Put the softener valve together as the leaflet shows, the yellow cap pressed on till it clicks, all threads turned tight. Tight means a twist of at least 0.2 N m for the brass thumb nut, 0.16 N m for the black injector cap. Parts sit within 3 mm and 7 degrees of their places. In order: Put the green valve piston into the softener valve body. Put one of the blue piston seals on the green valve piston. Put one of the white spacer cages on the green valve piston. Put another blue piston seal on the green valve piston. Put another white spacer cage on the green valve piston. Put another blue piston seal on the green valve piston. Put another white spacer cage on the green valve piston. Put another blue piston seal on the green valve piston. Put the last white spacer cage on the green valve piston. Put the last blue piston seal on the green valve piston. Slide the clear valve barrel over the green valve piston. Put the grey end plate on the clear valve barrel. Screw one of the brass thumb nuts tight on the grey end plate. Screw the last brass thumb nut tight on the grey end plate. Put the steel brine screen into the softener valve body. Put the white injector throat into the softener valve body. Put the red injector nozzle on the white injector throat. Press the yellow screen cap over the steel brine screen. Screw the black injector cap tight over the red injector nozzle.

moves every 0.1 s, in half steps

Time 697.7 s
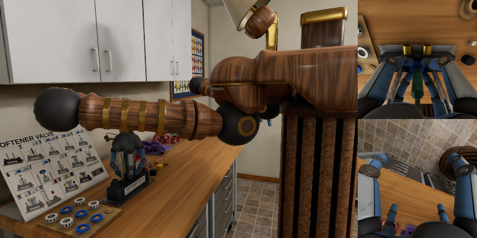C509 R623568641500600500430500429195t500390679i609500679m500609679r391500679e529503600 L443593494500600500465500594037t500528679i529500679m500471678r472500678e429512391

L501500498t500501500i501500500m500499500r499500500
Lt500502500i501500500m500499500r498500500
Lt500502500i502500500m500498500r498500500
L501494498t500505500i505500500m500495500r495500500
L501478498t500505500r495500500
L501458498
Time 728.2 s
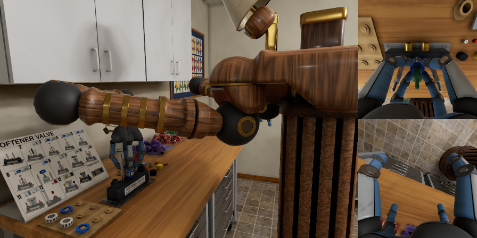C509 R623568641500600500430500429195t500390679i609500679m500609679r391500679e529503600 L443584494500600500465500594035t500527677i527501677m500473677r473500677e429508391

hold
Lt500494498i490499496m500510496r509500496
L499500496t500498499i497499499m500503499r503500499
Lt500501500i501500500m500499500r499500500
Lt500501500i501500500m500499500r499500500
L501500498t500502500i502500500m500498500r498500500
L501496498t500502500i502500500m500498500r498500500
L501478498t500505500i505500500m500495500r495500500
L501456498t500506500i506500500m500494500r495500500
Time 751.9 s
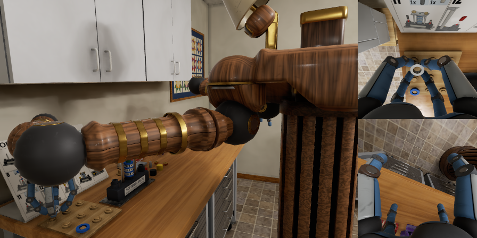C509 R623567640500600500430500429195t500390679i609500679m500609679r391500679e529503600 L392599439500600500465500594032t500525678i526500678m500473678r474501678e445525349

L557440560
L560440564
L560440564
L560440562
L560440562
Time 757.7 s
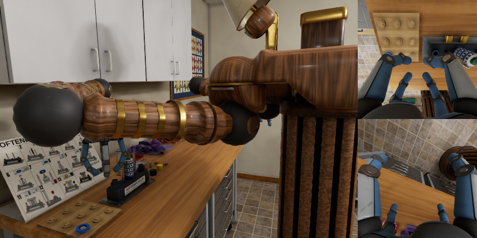C509 R623568641500600500430500429195t500390679i609500679m500609679r391500679e529503600 L431575454500600500465500594049t500534678i535500679m500465679r466500679e444510352

L475556414
L477558413
L477556413t500501500
L477556413
L478554417
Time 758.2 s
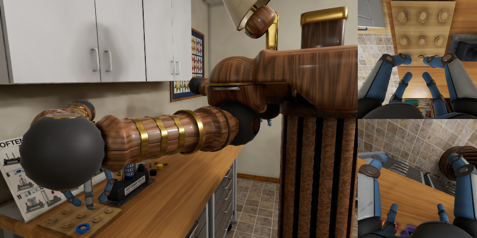C509 R623568640500600500430500429195t500390679i609500679m500609679r391500679e529503600 L423592430500600500465500594050t500535678i535500679m500465679r466500679e458521333

L482542432
L488530451e522524475
L495514476
hold
L502498501
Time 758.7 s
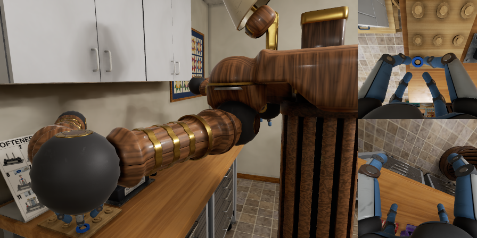C509 R623567640500600500430500429195t500390679i609500679m500609679r391500679e529503600 L421597421500600500465500593050t500535678i535500679m500465679r466500679e465526326

hold
L502498499500502500500
hold
L502508499
L502528499
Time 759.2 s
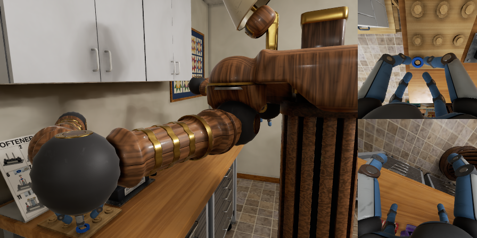C509 R623568640500600500430500429195t500390679i609500679m500609679r391500679e529503600 L421598421500600500465500594050t500535678i535500679m500465679r466500679e465526326

L502540499t500496500i495500500m500506500r505500500
L502542499t500490500i490500500m500510500r510500500
L502532499t500499500i496500499m500504499r503500499
Lt500495498i491500496m500509496r509500496
Lt500498499i496500498m500504498r504500498
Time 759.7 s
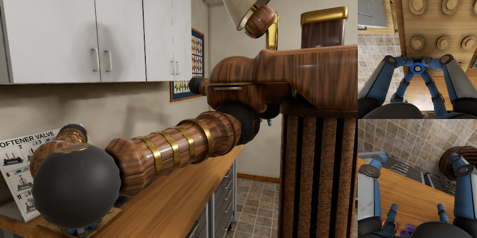C509 R623567640500600500430500429195t500390679i609500679m500609679r391500679e529503600 L421607421500600500465500594038t500530678i528500678m500472678r471500678e465531327

Lt500493498i490500497m500510497r510500497
Lt500489496i484500494m500515494r516500494
Lt500489495i483500492m500516492r517499492
hold
hold
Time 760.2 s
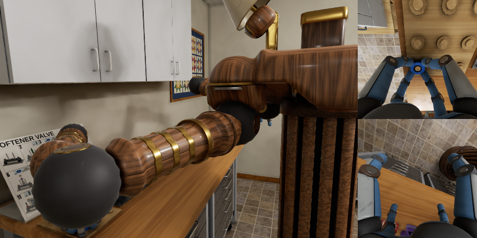C509 R623568640500600500430500429195t500390679i609500679m500609679r391500679e529503600 L421607421500600500465500594035t500528678i527500678m500474678r473500678e465531327

Lm500515493
L504498501
hold
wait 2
L504480505
L506460515
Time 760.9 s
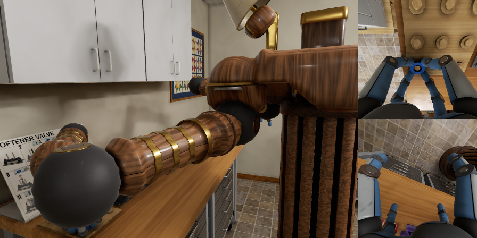C509 R623568640500600500430500429195t500390679i609500679m500609679r391500679e529503600 L421606422500600500465500594035t500528678i527500678m500474678r473500678e464530327

L515446537
L520442561
L524440576
L525440580e444472560
L527440578500500500500
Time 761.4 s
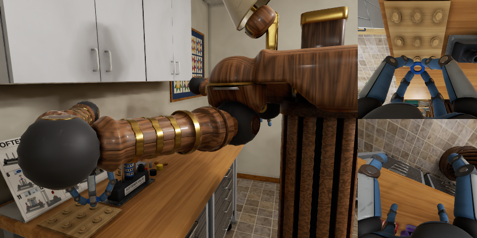C509 R623568641500600500430500429195t500390679i609500679m500609679r391500679e529503600 L426590438500600500465500594035t500528678i527500678m500474678r473500678e454521337

L527440578
L525440578
L525442578
L525442578
L527440578
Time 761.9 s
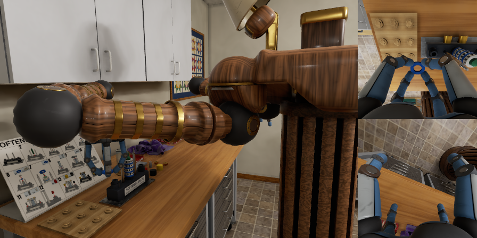C509 R623568641500600500430500429195t500390679i609500679m500609679r391500679e529503600 L433574460500600500465500594035t500528678i527500678m500474678r473500678e442510356

L527440578
L527442578
L525446580
L525456580
L526486576
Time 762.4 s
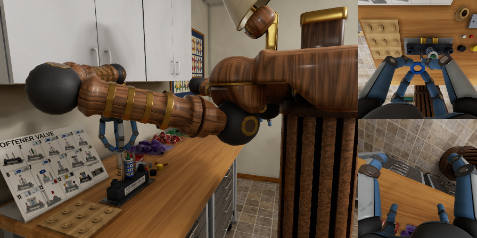C509 R623568641500600500430500429195t500390679i609500679m500609679r391500679e529503600 L440559482500600500465500594035t500528678i527500678m500474678r473500678e434499379

L524516568e477510573
L516534547
L508536527
L505522509
hold
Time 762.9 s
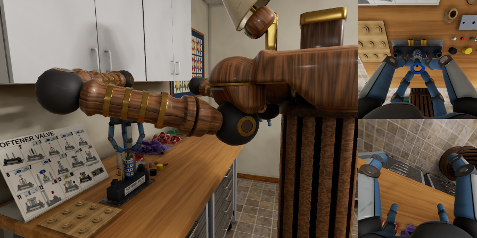C509 R623568641500600500430500429195t500390679i609500679m500609679r391500679e529503600 L443566495500600499465501594035t500528678i527500678m500474678r473500678e430501391

hold
hold
hold
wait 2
L501500496
hold
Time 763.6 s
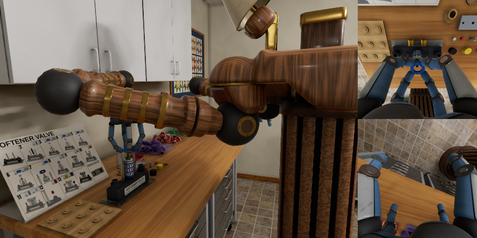C509 R623568641500600500430500429195t500390679i609500679m500609679r391500679e529503600 L443566495500600500465500594035t500528678i527500678m500474678r473500678e431502391

L501498496
hold
hold
L501514496
L501528496
L501534496
